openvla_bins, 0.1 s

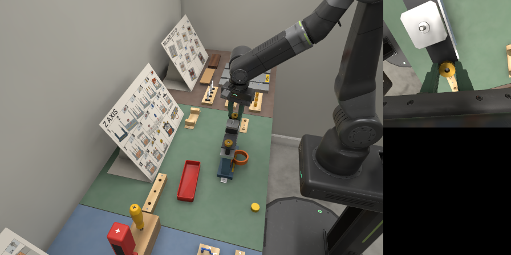R 163 -47 972, 2 74 67, -86 -33 39, 26. Base. Camera 811, -2 -74 -67

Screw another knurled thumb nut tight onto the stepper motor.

128 128 128 129 163 160 1 128 128 128
